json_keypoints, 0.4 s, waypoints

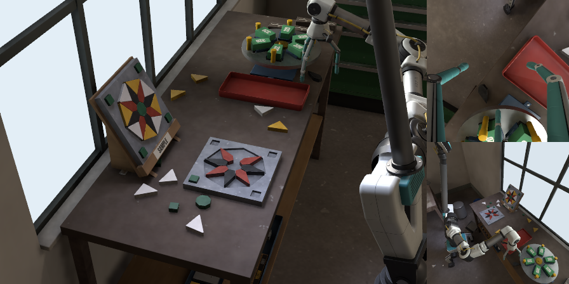R 580 -627 894, -1 0 -100, 94 35 0, 158, tips 0 -84 198, 74 41 202, -75 44 200. Base. Camera -59 1149 1974, 42 -67 -61, -85 -52 -1
{"arm": {"points": [580.2, -627.4, 1014.3, 496.6, -658.8, 894.7, 662.7, -596.0, 893.9], "thumb": [0.0, -84.2, 198.5], "index": [73.9, 40.9, 201.6], "middle": [-74.9, 44.2, 200.2]}, "base": [0.0, 0.0, 0.000]}

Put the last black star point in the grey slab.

{"arm": {"points": [580.0, -668.4, 1007.9, 534.4, -727.6, 888.3, 625.3, -610.4, 887.6], "thumb": [0.0, -62.4, 199.2], "index": [64.3, 36.7, 199.9], "middle": [-62.8, 36.3, 200.1]}, "base": [-0.1, -0.2, 0.000]}
